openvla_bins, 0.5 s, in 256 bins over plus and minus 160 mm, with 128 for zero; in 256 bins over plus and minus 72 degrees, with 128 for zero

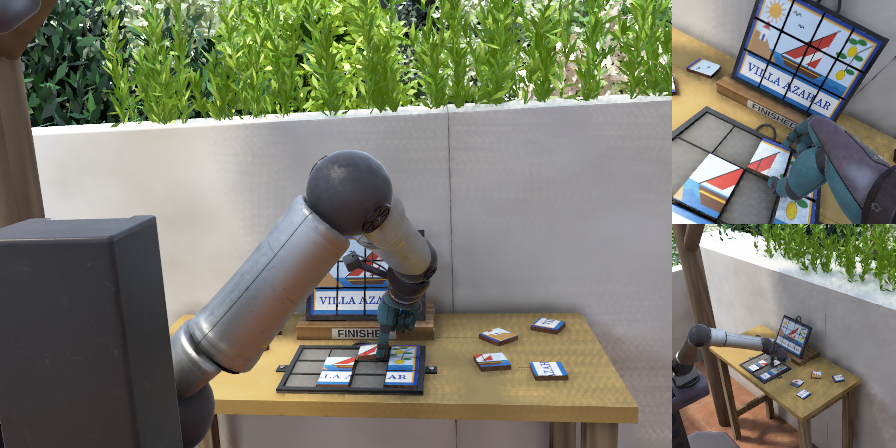R 86 226 1228, -21 95 24, 14 -21 97, 33, tips 14 12 124, 14 75 125, 6 44 63, -10 43 56, -22 42 51. Base. Camera 500, -6 -98 -20

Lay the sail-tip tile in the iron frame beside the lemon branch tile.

129 129 127 129 127 130 117 127 107 130 126 150 130 128 127 132 128 127 131 128 127 130 128 128 128
